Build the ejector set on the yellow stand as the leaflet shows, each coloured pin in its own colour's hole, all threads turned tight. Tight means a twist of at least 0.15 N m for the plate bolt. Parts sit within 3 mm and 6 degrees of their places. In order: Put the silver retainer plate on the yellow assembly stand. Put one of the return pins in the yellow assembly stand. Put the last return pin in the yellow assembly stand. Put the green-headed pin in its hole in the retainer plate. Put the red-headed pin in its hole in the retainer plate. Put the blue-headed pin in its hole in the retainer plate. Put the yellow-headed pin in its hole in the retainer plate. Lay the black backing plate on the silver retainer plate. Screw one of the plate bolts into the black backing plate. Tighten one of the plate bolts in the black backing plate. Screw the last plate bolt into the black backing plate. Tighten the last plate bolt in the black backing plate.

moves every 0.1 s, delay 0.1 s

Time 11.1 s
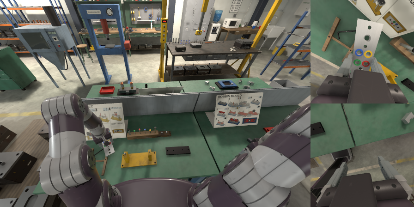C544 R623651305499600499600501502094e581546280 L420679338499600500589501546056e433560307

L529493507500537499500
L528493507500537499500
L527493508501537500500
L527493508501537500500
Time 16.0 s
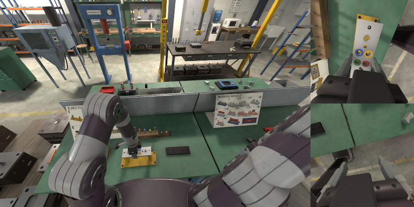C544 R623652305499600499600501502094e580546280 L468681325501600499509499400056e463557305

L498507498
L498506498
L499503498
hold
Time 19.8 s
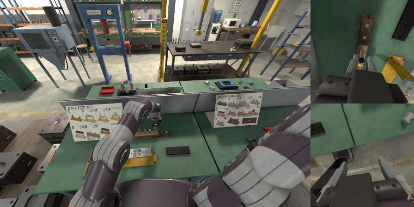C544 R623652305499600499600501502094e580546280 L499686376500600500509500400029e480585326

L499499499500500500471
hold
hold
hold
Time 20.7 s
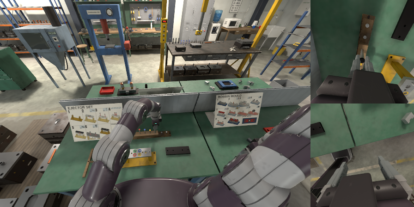C544 R623652305499600499600501502094e580546280 L499684376500600500509500400016e479583325

L496457490
L492459481
L486465469
L482472459
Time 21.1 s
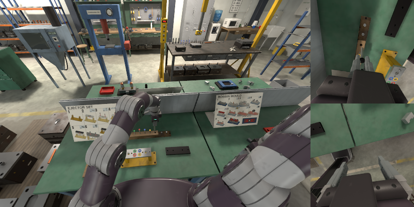C544 R623652305499600499600501502094e580546280 L498668372500600500509500400016e477570319

L480477453
L479480451
L479481451
L479481451
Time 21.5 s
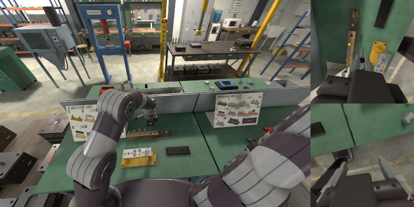C544 R623652305499600499600501502094e580546280 L491658355501600501509501400016e471554306

L480484453
L482490457
L485499466
L489507476
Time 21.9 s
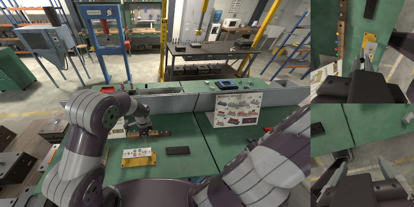C544 R623652305499600499600501502094e581546281 L483652336501600501509501400016e465544291

L494511488
L497511495
L499507499
hold
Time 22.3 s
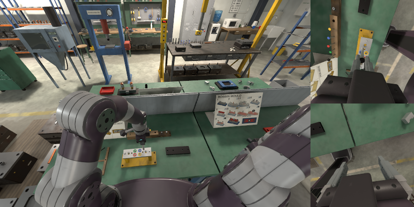C544 R623652305499600499600501502094e581546280 L481656330500600499509499400016e465544290

hold
hold
hold
hold
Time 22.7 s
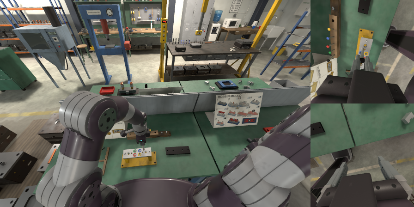C544 R623652305499600499600501502094e581546281 L481657330500600500509500400016e465544290

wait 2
L501499497
L503499495
L505500494
L505501494
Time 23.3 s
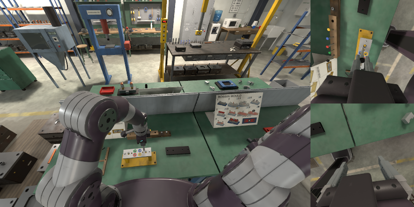C544 R623652305499600499600501502094e581546280 L482657329500600500509500400016e465544289

L504502495
L503503496
L501504498
L499505499
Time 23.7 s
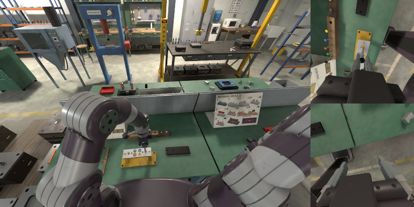C544 R623652305499600499600501502094e581546280 L484658327500600500509500400016e467545289

L499506499
L499505499
L499503499
L499500500501500500500
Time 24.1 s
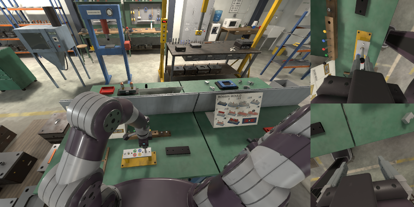C544 R623652305499600499600501502094e581546280 L484660327500600499509499400016e468546291

hold
hold
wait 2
L498499500
hold
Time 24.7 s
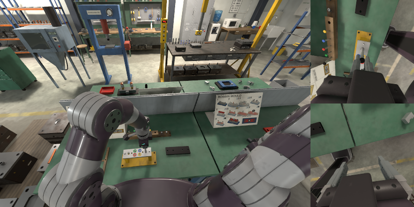C544 R623652305499600499600501502094e581546280 L484661327500600500509500400016e468546291

hold
hold
L499507500
L499517500
L498527499
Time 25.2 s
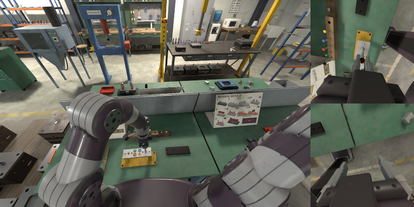C544 R623652305499600499600501502094e581546281 L484662327500600500509500400016e468547292

L498534499
L498535499
L498532499
L498523499
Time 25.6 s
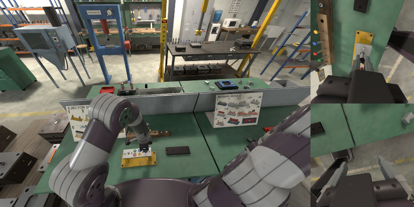C544 R623652305499600499600501502094e580546280 L484675327500600500509500400016e472554301

L498514499
L498506499
hold
hold
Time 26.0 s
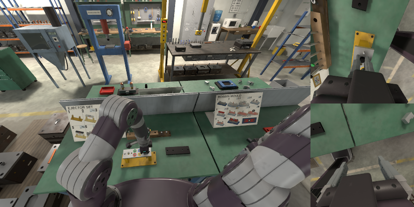C544 R623652305499600499600501502094e580546281 L484682327501600500509500400016e473559305

hold
L498499500500500501513
hold
L498499499500500500500
hold
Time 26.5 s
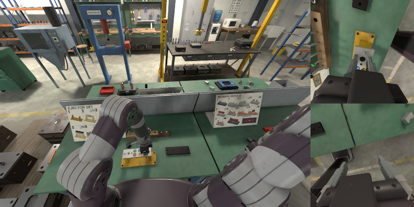C544 R623652305499600499600501502094e580546280 L484682327500600500509500400029e474560305

L499496499
L499490500
L495485504
L489481511
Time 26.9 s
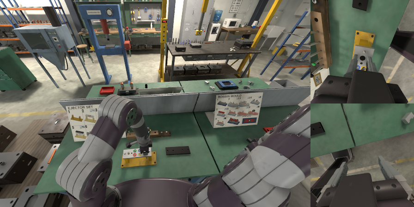C544 R623652305499600499600501502094e580546280 L483681327500600500509500400029e473558304

L481483521
L473490531
L468496537
L466500540
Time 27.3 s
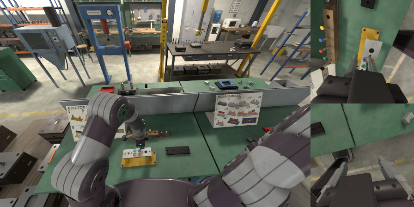C544 R623652306499600499600501502094e580546281 L476674336501600500509500400029e467555305

L465502542
L465503541
L465503540
L465503540
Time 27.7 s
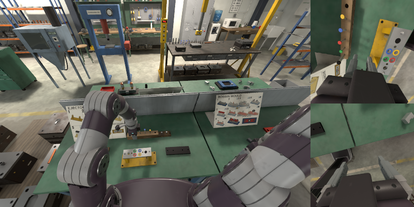C544 R623652305499600499600501502094e581546280 L461675355501600499509499400029e456562315

L468506536
L473511531
L481517522
L489521512
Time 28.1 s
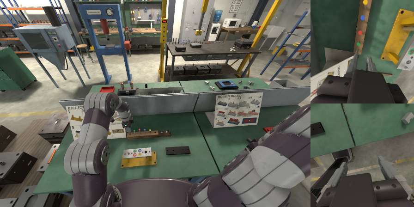C544 R623652305499600499600501502094e581546280 L450678368501600499509499400029e451569321

L495520505
L498516501
L499509499
hold
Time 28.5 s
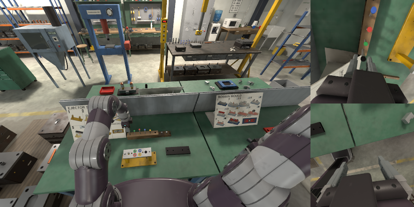C544 R623652305499600499600501502094e581546280 L447686371500600499509499400029e449576325

L499500499
hold
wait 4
L500500498
hold
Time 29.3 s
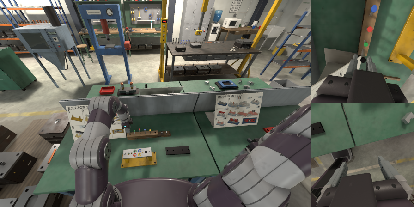C544 R623652305499600499600501502094e581546280 L447687371500600500509500400029e449577326

hold
hold
L500498498
L501498496
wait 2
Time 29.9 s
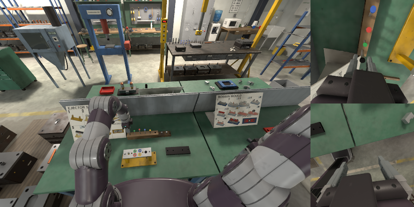C544 R623652305499600499600501502094e581546280 L447686371500600500509500400029e450576325

hold
L499499500500500500471
hold
L499499499
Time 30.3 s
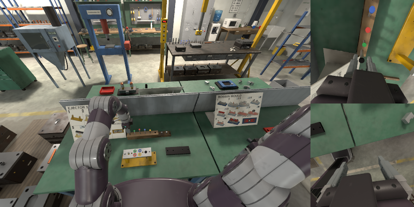C544 R623652305499600499600501502094e581546280 L447686370500600500509500400016e450576325

hold
L499496499
L499490499
L499479499
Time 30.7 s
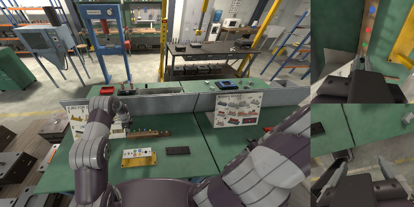C544 R623652305499600499600501502094e581546280 L447686370500600500509500400016e450576325

L500467498
L501459494
L502458486
L505462474
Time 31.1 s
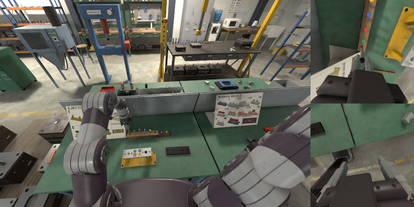C544 R623652305499600499600501502094e581546280 L448672369500600500509500400016e450567320

L508470463
L510477454
L510482450
L510483449
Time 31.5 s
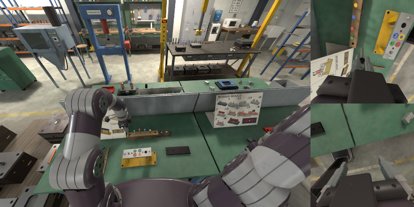C544 R623652305499600499600501502094e581546280 L451660354500600501509501400016e452554307

L511483449
L510487452
L508494460
L505501472
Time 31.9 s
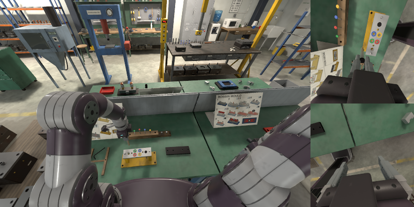C544 R623652305499600499600501502094e581546281 L456655334500600501509501400016e454544291

L502505484
L501505493
hold
hold
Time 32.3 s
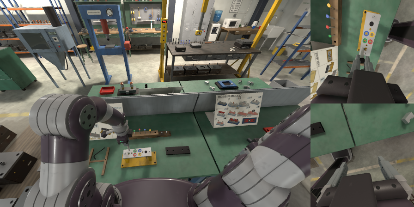C544 R623652305499600499600501502094e581546280 L457657329500600500509500400016e455543287

hold
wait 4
L498500496
L497500493
L497500491
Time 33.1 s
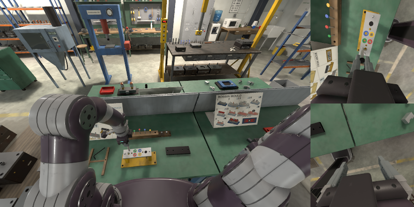C544 R623652305499600499600501502094e581546280 L457657327500600500509500400016e454543287

L497500490
L497502492
L498503494
L499505496
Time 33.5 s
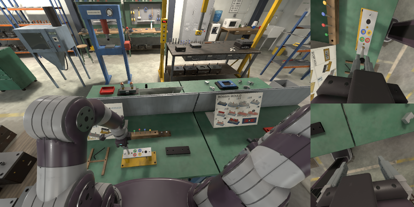C544 R623652305499600499600501502094e581546281 L456658325500600500509500400016e454542286

L499505498
L499506500
L499505500
L499503499
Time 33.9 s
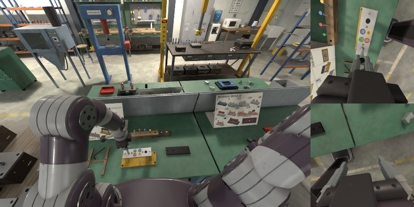C544 R623652305499600499600501502094e581546280 L456660324500600500509500400016e454543287

hold
hold
hold
L499507499
L499517499
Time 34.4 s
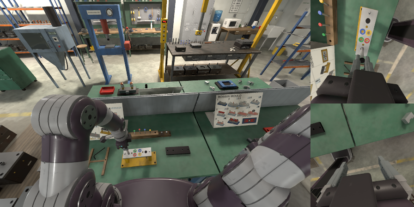C544 R623652305499600499600501502094e581546280 L456661324500600500509500400016e454544288

Re500501500 L498527499e502513526
L498533499
L498535499
L499532499
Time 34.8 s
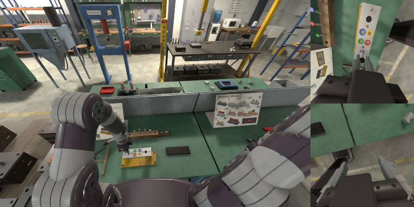C544 R623652305499600499600501502094e581546280 L456671324500600500509500400016e455550298

L499523498
L498514498
L498505498
L498501498
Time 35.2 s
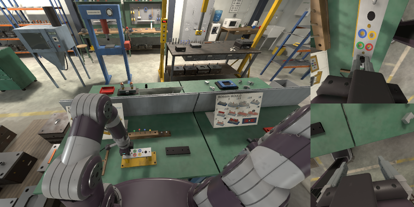C544 R623652305499600499600501502094e580546280 L456682324501600500509500400016e455557306

hold
hold
L498500498500500501510
hold
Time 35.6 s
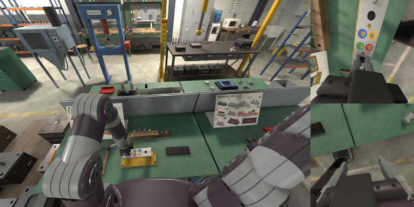C544 R623652305499600499600501502094e580546280 L456682324501600500509500400016e455558306

hold
hold
L499496500
L499490500
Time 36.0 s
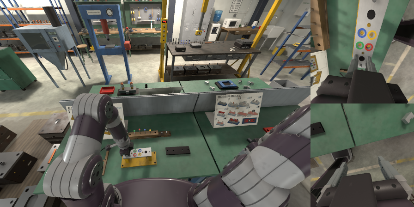C544 R623652305499600499600501502094e581546280 L456683324500600500509500400026e456558306

L500485506
L500483516
L500487529
L501495542500500499500
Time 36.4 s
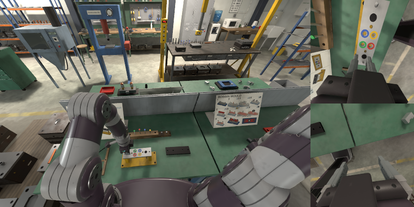C544 R623652305499600499600501502094e581546281 L456677327500600500509500400026e455554304

L502502550
L502507553
L501509553
L501509552
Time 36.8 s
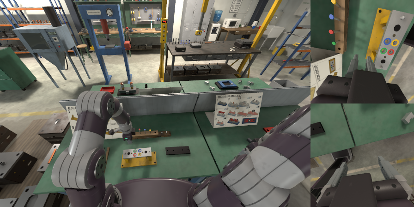C544 R623652305499600499600501502094e581546280 L457677347500600500509500400026e455560312

L501511547
L501515539
L500520528
L500523517
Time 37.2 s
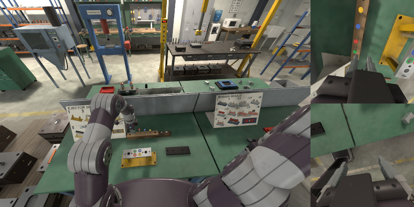C544 R623652305499600499600501502094e581546280 L457682366500600499509499400026e456571323

L499521507
L499516501
L499509499
hold
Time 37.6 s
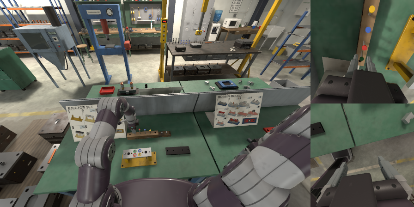C544 R623652305499600499600501502094e581546280 L458691371500600500509500400026e456580327

L499500499
hold
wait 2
L499499499500500500474
hold
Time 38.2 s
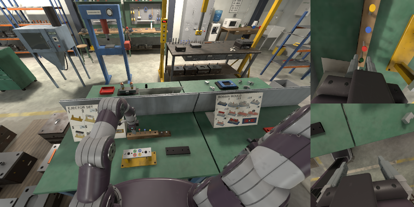C544 R623652305499600499600501502094e581546280 L457692371500600500509500400026e456580328

hold
hold
L500497499
L500491499
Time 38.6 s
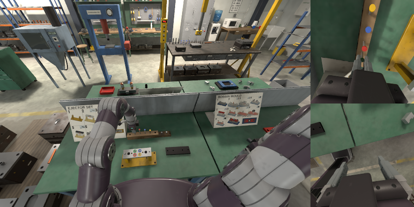C544 R623652305499600499600501502094e581546280 L457692371500600500509500400011e456580328

L499481499
L499469499
L500460497
L501456493
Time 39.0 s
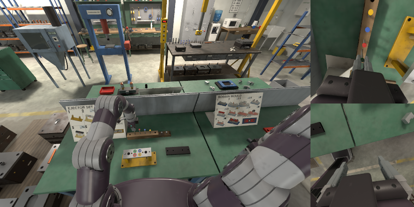C544 R623652305499600499600501502094e581546280 L458682371500600501509501400011e456575325

L503458484
L505465474
L508475463
L510483456
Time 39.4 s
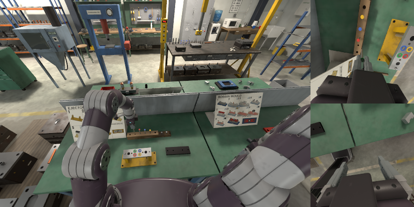C544 R623652305499600499600501502094e581546280 L459667364500600501509501400011e456562316

L511488451
L512490449
L511490450
L511490450
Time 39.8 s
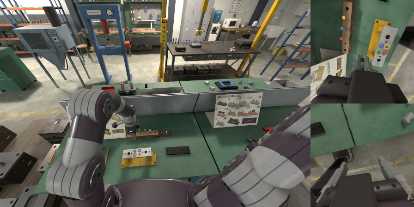C544 R623652305499600499600501502094e581546280 L465662344500600501509501400011e459551303

L510493454
L508499461
L505504473
L503507485
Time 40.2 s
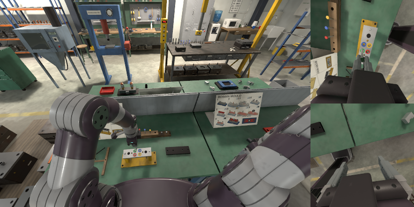C544 R623652306499600499600501502094e581546281 L469660328500600501509501400011e460545291

L501506494
hold
L499501499
hold
